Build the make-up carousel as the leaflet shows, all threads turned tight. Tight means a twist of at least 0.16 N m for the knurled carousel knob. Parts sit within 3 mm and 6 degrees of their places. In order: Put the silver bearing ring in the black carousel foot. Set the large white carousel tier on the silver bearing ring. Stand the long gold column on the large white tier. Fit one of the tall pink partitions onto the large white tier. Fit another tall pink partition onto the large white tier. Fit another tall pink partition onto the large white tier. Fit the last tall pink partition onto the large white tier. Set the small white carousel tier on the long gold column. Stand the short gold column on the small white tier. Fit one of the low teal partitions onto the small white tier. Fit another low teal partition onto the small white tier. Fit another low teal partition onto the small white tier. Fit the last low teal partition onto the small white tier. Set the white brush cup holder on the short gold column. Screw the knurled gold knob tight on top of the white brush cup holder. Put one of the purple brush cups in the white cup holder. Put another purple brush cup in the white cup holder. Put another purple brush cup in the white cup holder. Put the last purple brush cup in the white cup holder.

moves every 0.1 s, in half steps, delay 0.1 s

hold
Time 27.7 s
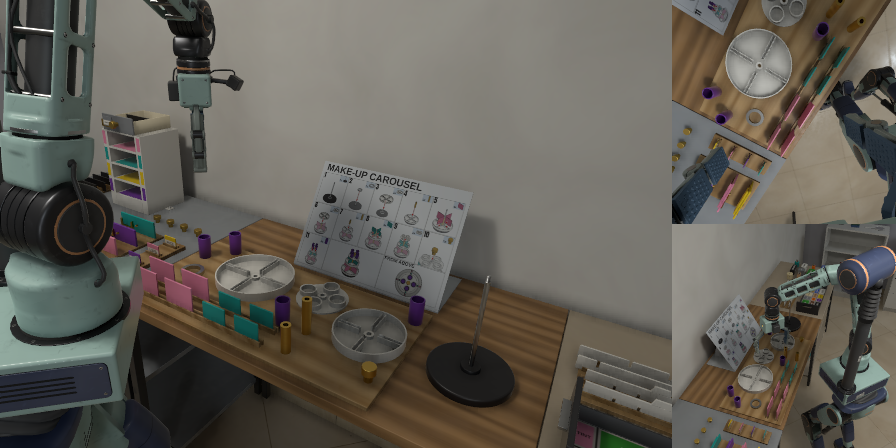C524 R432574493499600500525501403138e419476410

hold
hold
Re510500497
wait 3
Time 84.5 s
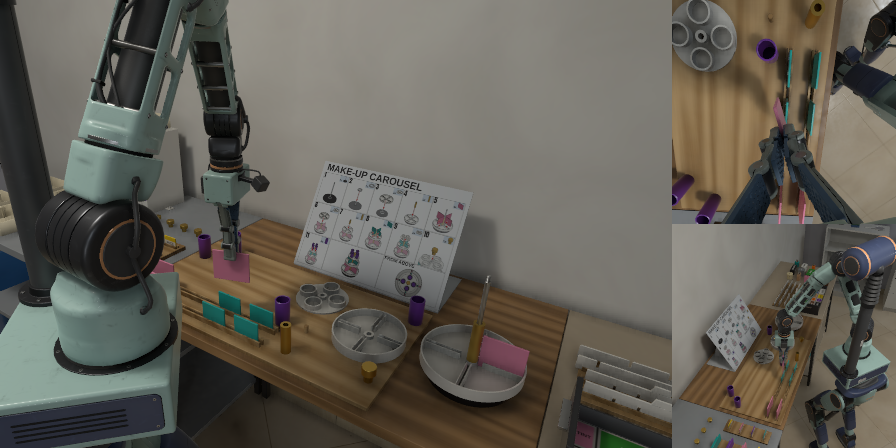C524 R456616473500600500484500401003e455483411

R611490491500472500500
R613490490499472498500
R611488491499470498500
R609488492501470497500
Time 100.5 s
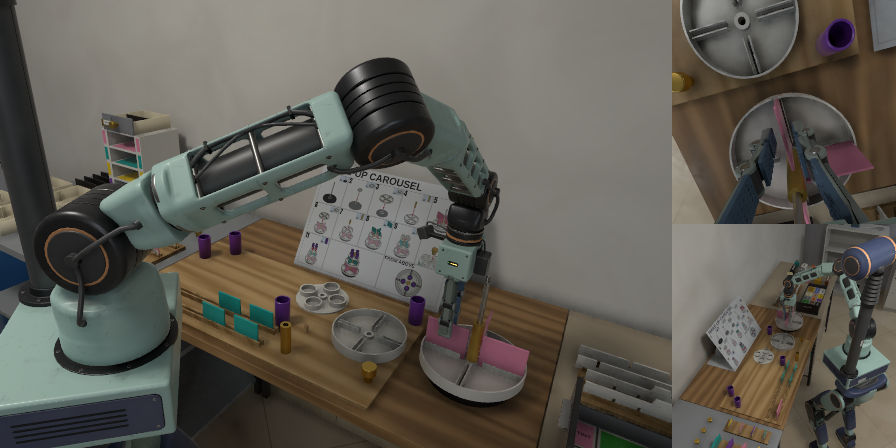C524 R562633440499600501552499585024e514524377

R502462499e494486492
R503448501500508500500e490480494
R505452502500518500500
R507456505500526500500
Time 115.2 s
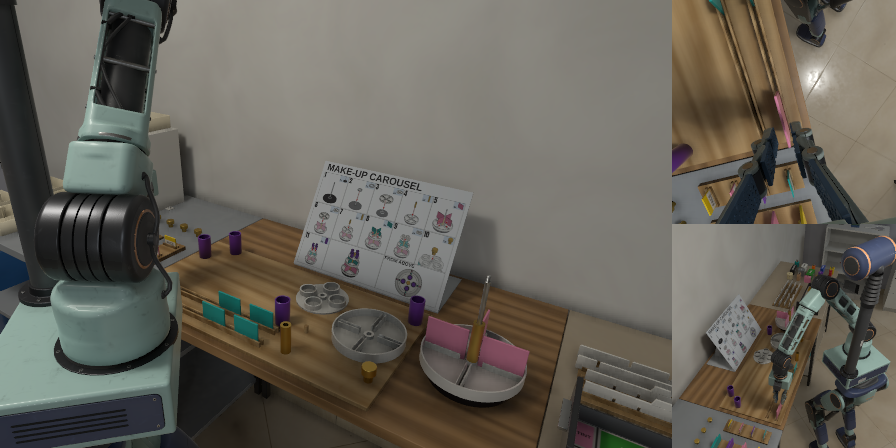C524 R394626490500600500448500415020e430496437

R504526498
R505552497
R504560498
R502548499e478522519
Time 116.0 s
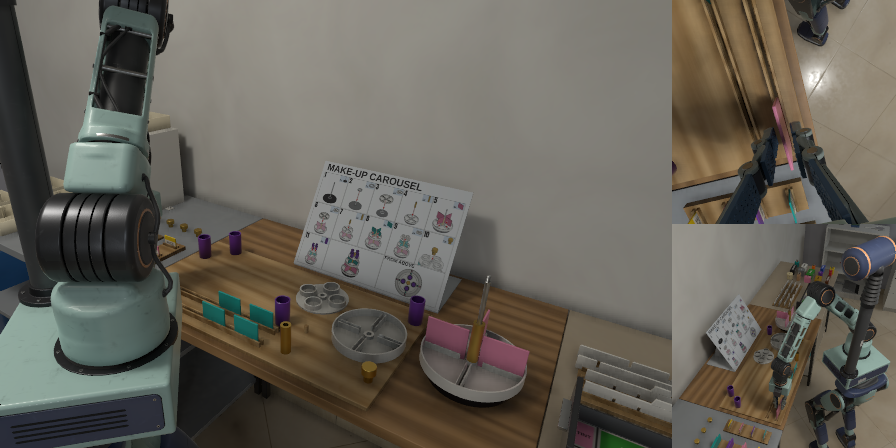C524 R395638490500600500448500415020e426501442

R500500500500500500480
hold
hold
hold
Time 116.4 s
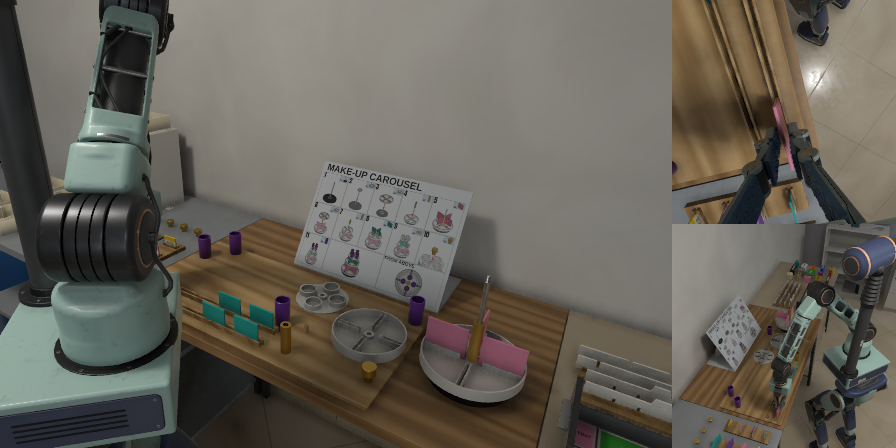C524 R395638490500600500448500415004e426501442

hold
hold
R500496500
R500472500
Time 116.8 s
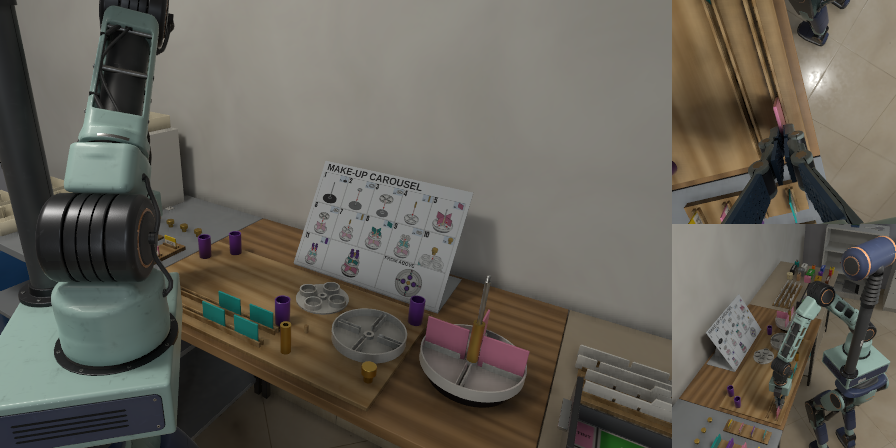C524 R395638490500600500448500415003e426501442

R503446501
R517424498499508498500
R534414497499518498500
R558426488500524500500
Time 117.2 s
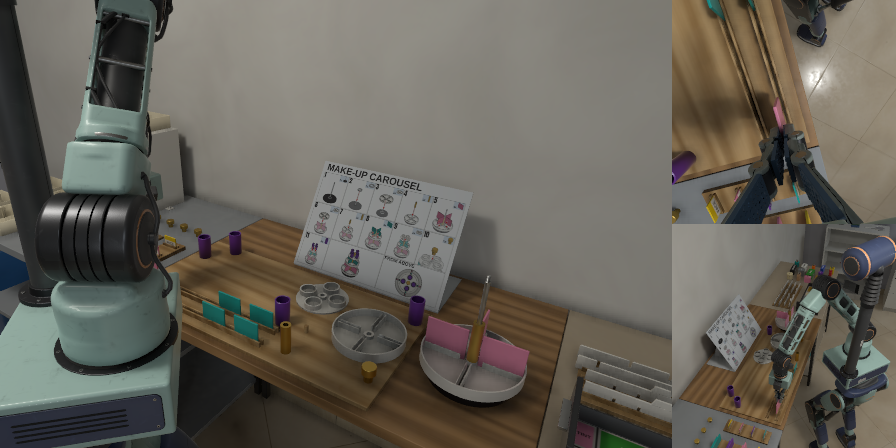C524 R399623490500600500443500418003e429493433

R578450474498528501500
R594476464498528501500
R598496460499526498500
R597504458499524498500
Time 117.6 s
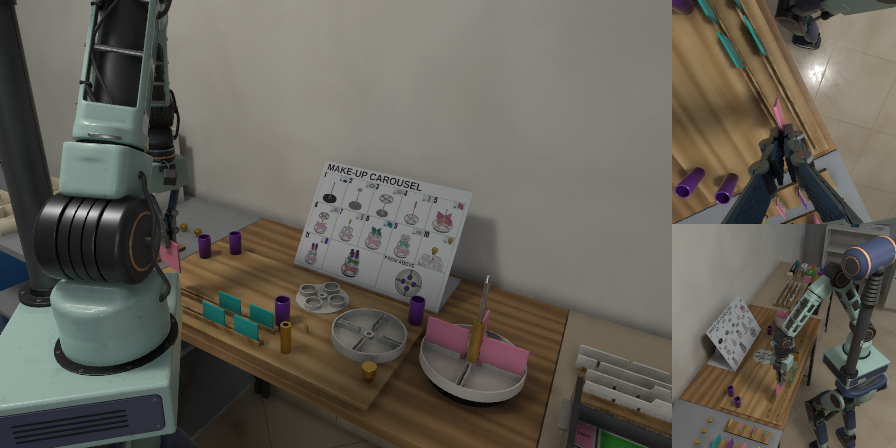C524 R418616483500600500427500431003e436485422

R598504455499524498500
R596504456498524501500
R598504455500526500500
R598504455499526498500
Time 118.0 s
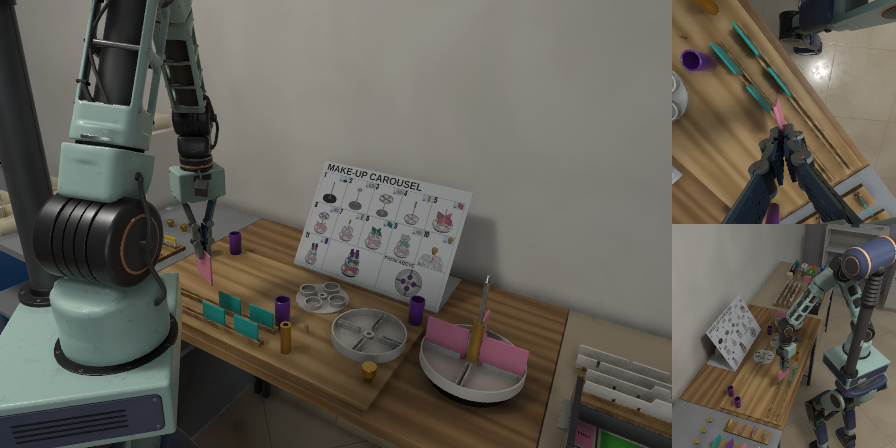C524 R440617473499600500415499447003e442482414

R596502456499524498500
R599504457497524499500
R597504458499524498500
R596502456499526498500
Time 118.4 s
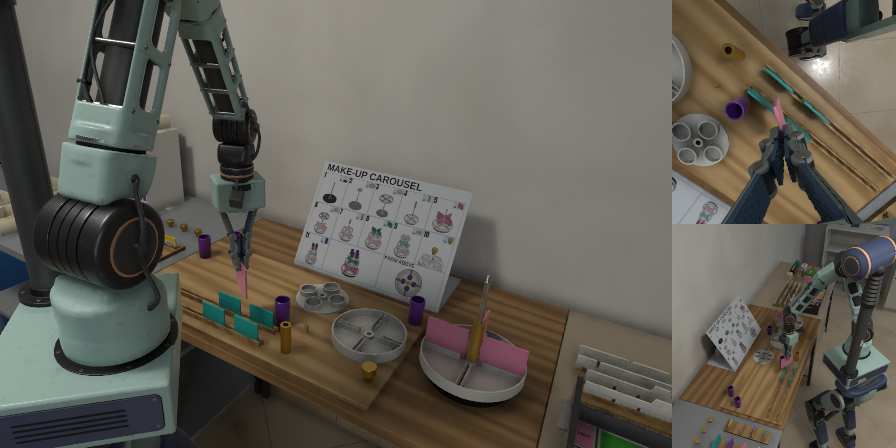C524 R462618464499600500407499463003e448481410

R598502455499526498500
R599504457499524498500e538502486
R597504458499524498500e539504488
R596502456500524500500
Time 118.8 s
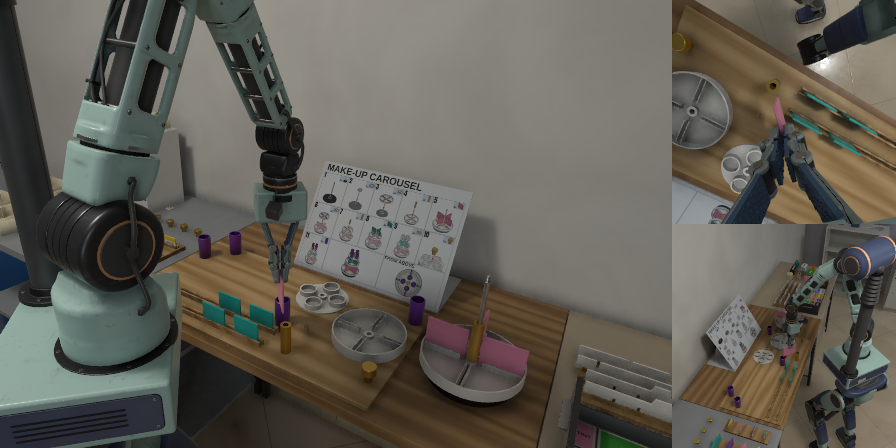C524 R483619455500600500402500482003e456481407

R596502456500526500500
R599504457499526498500
R599504457499524498500
R598504455499524498500
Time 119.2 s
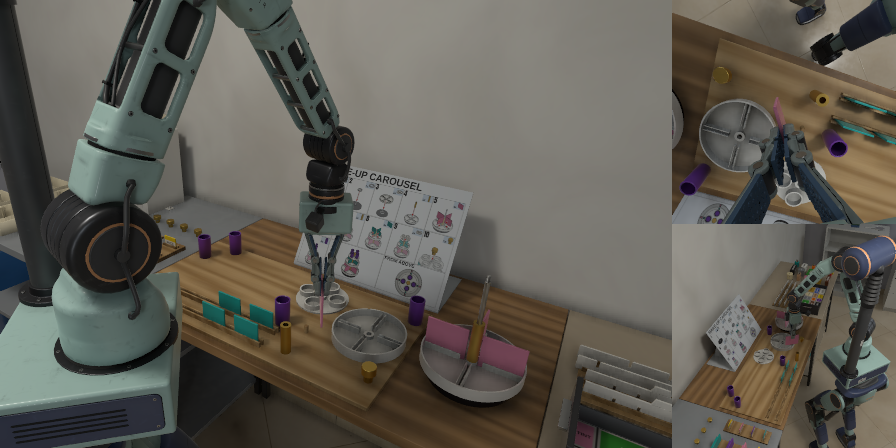C524 R505620445499600500400499501003e464483405

R598504455499526498500
R599504457499526498500
R597502458499524498500
R596504456499524498500
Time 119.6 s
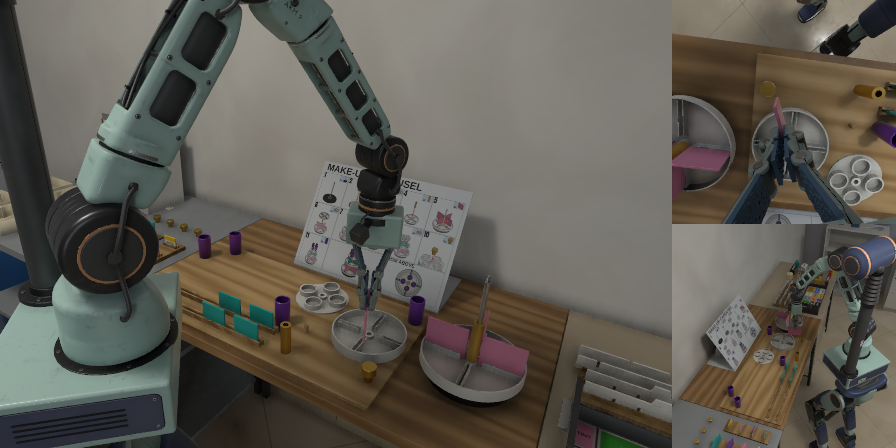C524 R527620436499600500402499520003e474488405

R598506455499526498500
R597508458499526498500
R597510458499524498500
R596512459499524498500
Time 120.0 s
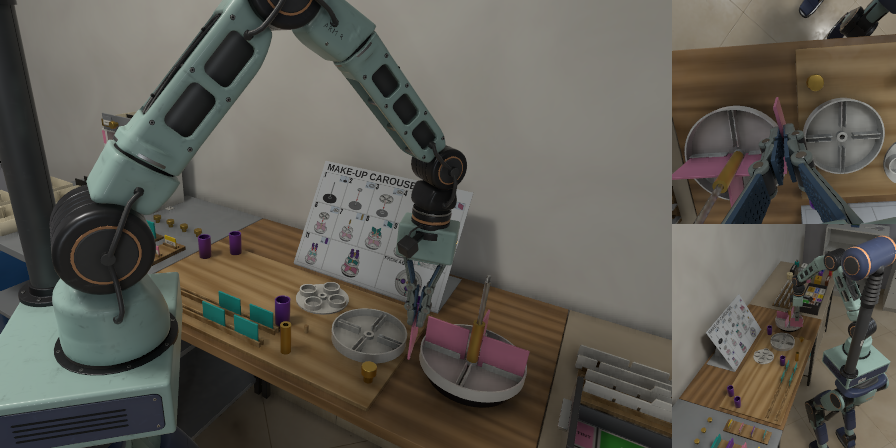C524 R548622427499600499408500538003e486495405

R593514462501524497500
R574512469501518497500
R551508478499512498500
R524504491499506498500
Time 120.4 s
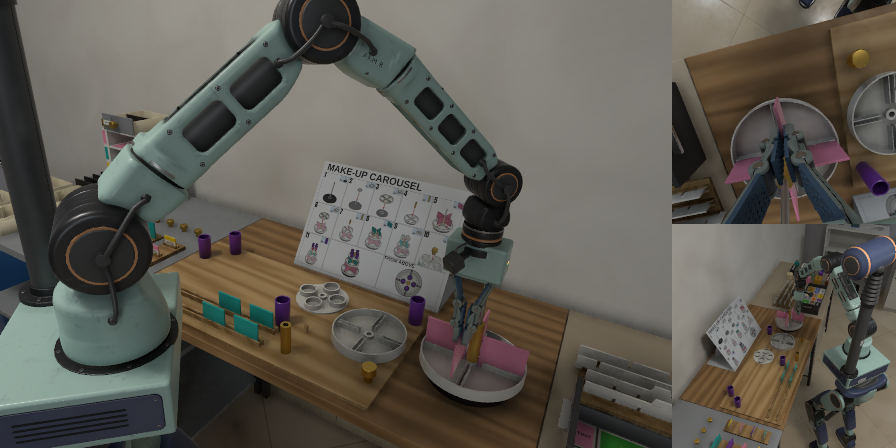C524 R565625420499600499414500551003e496504404

hold
hold
hold
R504506509500502500500
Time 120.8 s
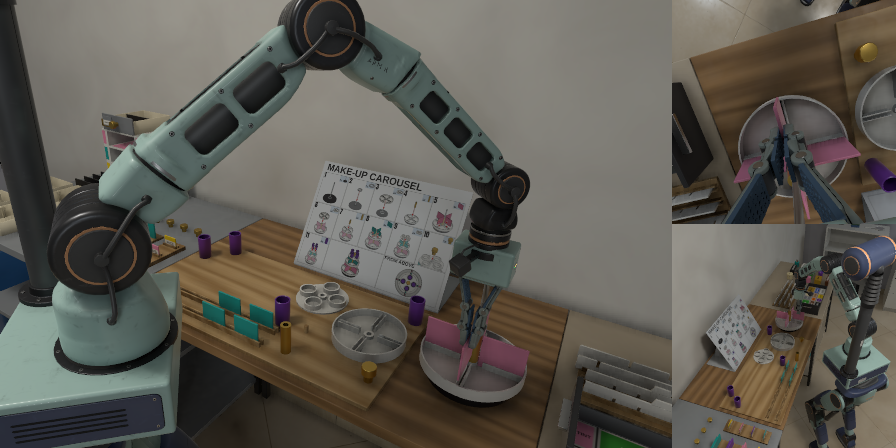C524 R566625420500600499414500552003e496504404

R510514515
R508520512
R502522504
R499518498502500499500
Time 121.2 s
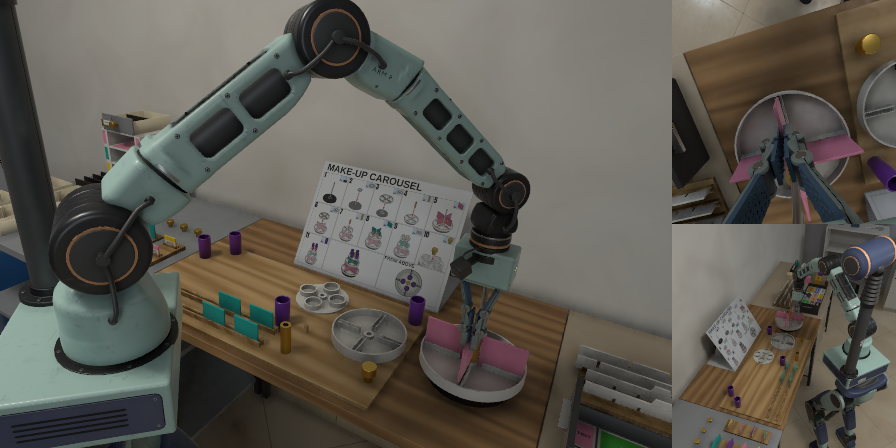C524 R567628422500600499415500552003e498507406

R498516496
R499518498e510508493
R498520501
R501512502
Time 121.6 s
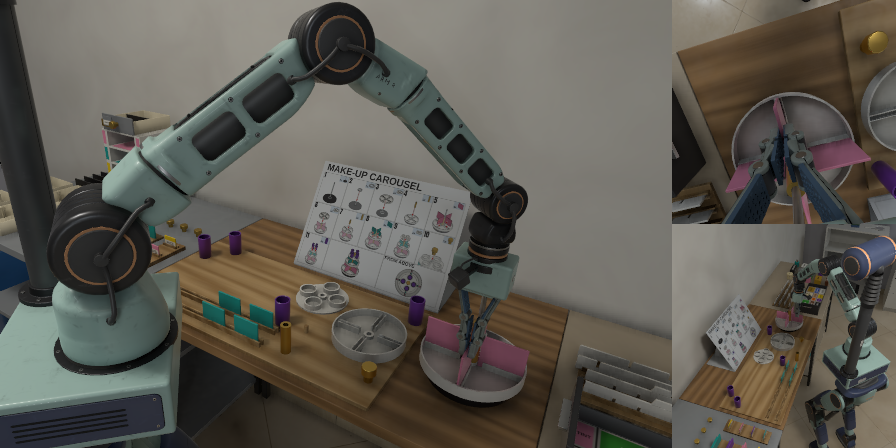C524 R567633421500600500415500552003e500509405

hold
hold
hold
R498502501500500500511
hold
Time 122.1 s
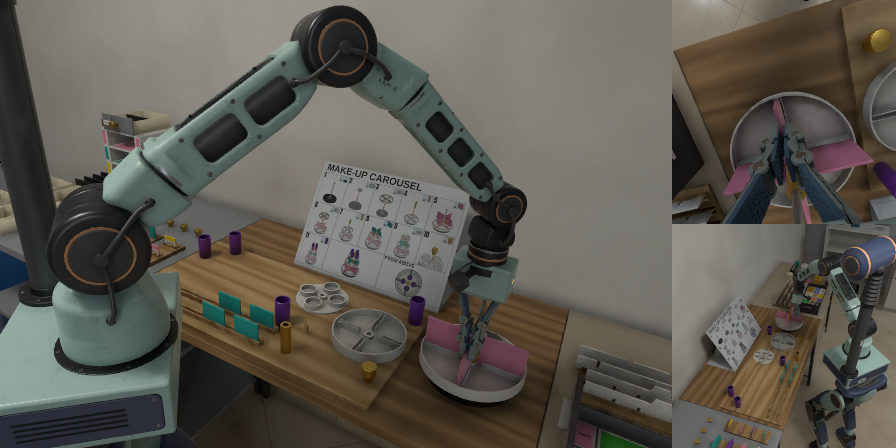C524 R567633422500600500415500552003e500509405

R500500500
hold
R502486499
R502460499
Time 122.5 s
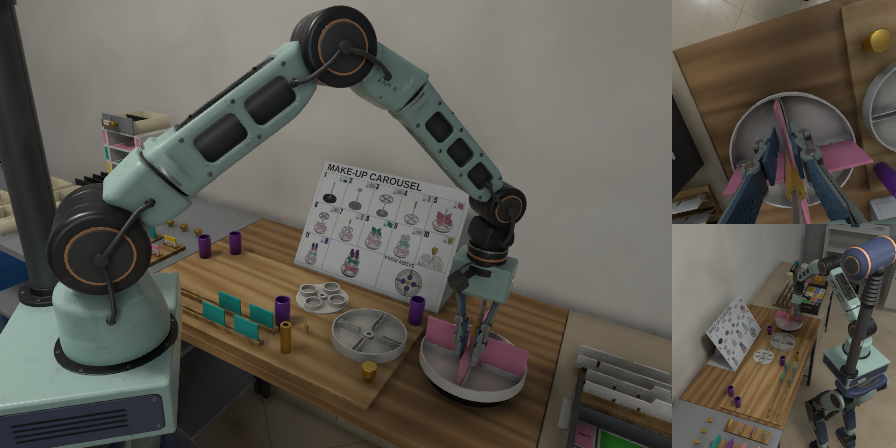C524 R567633422500600500415500552017e500509405

R504438494500492500500
R509430487500480500500
R497450493501472502500
R466484507501470502500
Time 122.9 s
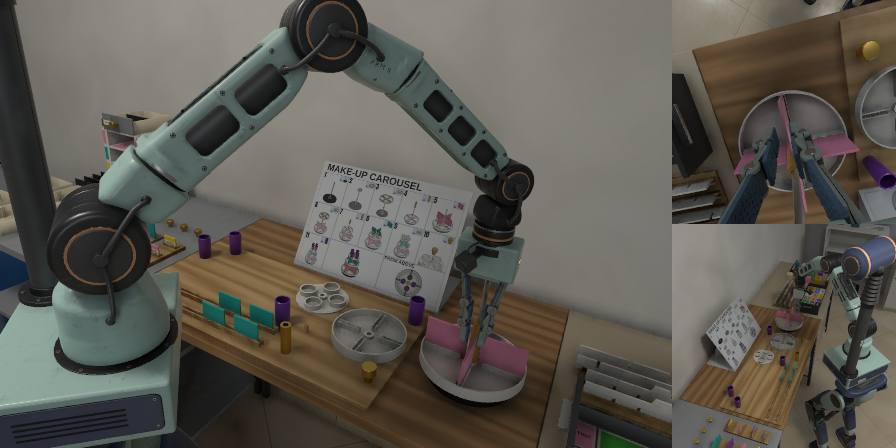C524 R568620420500600500410500544017e495502401

R435514522500468500500
R417530531500466500500
R408538535498466501500
R407538538498466501500
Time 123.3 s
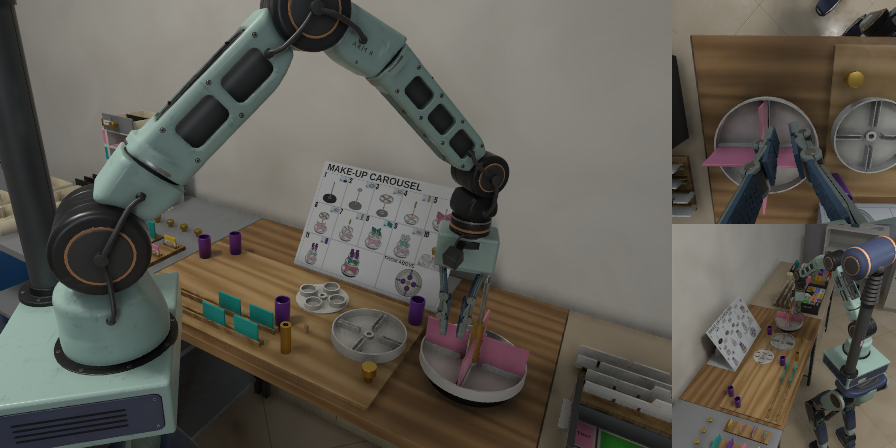C524 R553624425500600500402500520017e489497403

R405538537500466500500
R406538536501466502500
R409536537501464502500
R406536540501464502500
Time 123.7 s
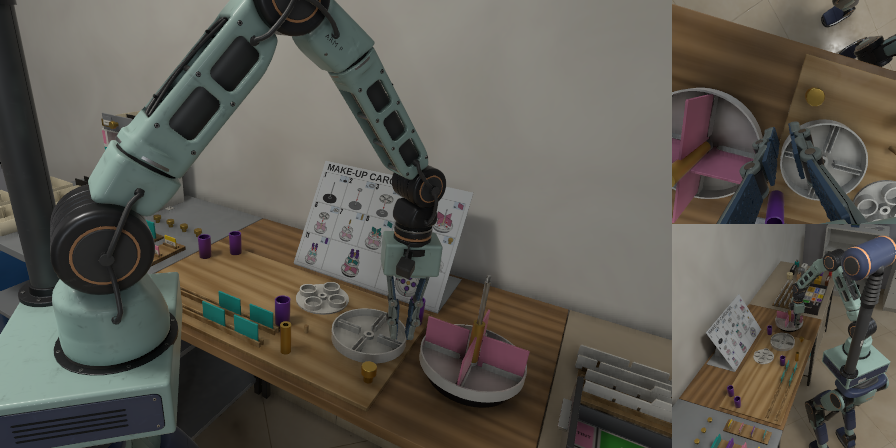C524 R533632432500600500400500494017e483494406

R408530544500466500500e481496520
R413522555500466500500
R428512554501470502500
R448504545501476502500
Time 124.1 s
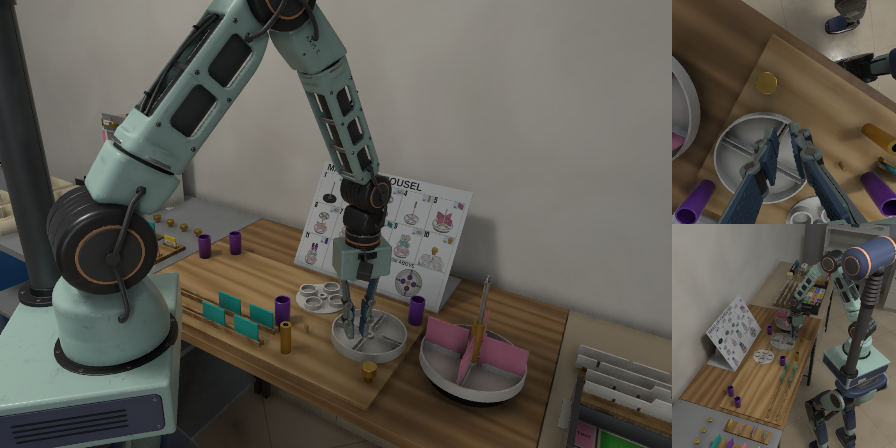C524 R513638443501600500405501468017e478493412

R469500528501484502500
R488500512
hold
hold
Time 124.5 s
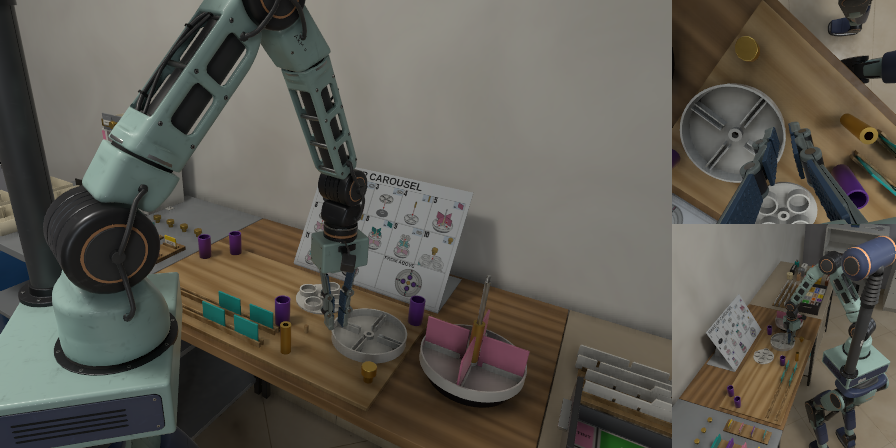C524 R507638448500600500409500459017e477493414

R500500500
hold
hold
hold
